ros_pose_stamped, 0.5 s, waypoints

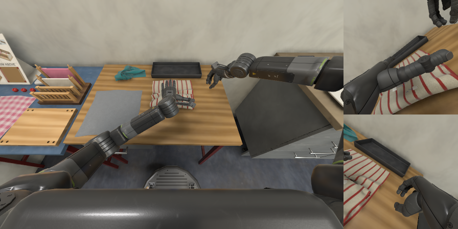R 595 -223 893, -1 18 -98, 100 8 0, 22, tips 15 28 124, 24 65 125, 7 65 126, -10 40 66, -21 39 59. L 536 -4 839, 37 0 -93, -93 0 -37, 96, tips 123 -8 36, 27 -144 97, 5 -152 103, -17 -144 99, -40 -123 85. Base. Head 0 54. Camera 89 -2 1358, 54 0 -84, 0 -100 0
right_pose: {position: {x: 0.5947, y: -0.2235, z: 0.8925}, orientation: {x: -0.676, y: -0.731, z: -0.064, w: 0.065}}
right_gripper: {position: 0.0223}
right_thumb: {thumb_x: 0.0150, thumb_y: 0.0281, thumb_z: 0.1243}
right_index: {index_x: 0.0240, index_y: 0.0653, index_z: 0.1252}
right_middle: {middle_x: 0.0067, middle_y: 0.0654, middle_z: 0.1255}
right_ring: {ring_x: -0.0096, ring_y: 0.0404, ring_z: 0.0658}
right_little: {little_x: -0.0213, little_y: 0.0391, little_z: 0.0592}
left_pose: {position: {x: 0.5356, y: -0.0043, z: 0.8387}, orientation: {x: -0.695, y: 0.694, z: -0.135, w: 0.131}}
left_gripper: {position: 0.0960}
left_thumb: {thumb_x: 0.1232, thumb_y: -0.0078, thumb_z: 0.0355}
left_index: {index_x: 0.0265, index_y: -0.1438, index_z: 0.0965}
left_middle: {middle_x: 0.0045, middle_y: -0.1524, middle_z: 0.1030}
left_ring: {ring_x: -0.0174, ring_y: -0.1442, ring_z: 0.0988}
left_little: {little_x: -0.0400, little_y: -0.1233, little_z: 0.0848}
base: {forward: 0.0000, left: 0.0000, turn_left: 0.000}
head: {pan: 0.000, tilt: 0.949}

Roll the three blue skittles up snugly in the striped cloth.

right_pose: {position: {x: 0.6763, y: -0.1055, z: 0.8741}, orientation: {x: -0.705, y: -0.708, z: -0.040, w: 0.017}}
right_gripper: {position: 0.0225}
right_thumb: {thumb_x: 0.0153, thumb_y: 0.0281, thumb_z: 0.1238}
right_index: {index_x: 0.0240, index_y: 0.0655, index_z: 0.1252}
right_middle: {middle_x: 0.0067, middle_y: 0.0654, middle_z: 0.1256}
right_ring: {ring_x: -0.0097, ring_y: 0.0397, ring_z: 0.0650}
right_little: {little_x: -0.0212, little_y: 0.0391, little_z: 0.0593}
left_pose: {position: {x: 0.6760, y: 0.1035, z: 0.8742}, orientation: {x: -0.708, y: 0.705, z: -0.040, w: -0.017}}
left_thumb: {thumb_x: 0.1233, thumb_y: -0.0084, thumb_z: 0.0350}
left_index: {index_x: 0.0266, index_y: -0.1436, index_z: 0.0967}
left_middle: {middle_x: 0.0044, middle_y: -0.1530, middle_z: 0.1024}
left_ring: {ring_x: -0.0175, ring_y: -0.1451, ring_z: 0.0969}
base: {forward: 0.0001, left: 0.0000, turn_left: 0.000}
